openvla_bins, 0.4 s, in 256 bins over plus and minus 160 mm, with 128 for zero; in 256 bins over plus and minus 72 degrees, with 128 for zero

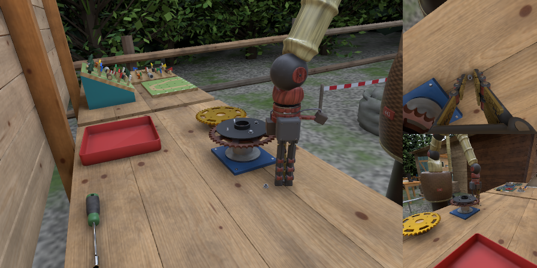R 219 112 717, 8 91 41, -11 41 -90, 21. Base. Camera 435, -8 -91 -41

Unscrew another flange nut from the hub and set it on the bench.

128 120 125 128 128 128 36 128 128 128
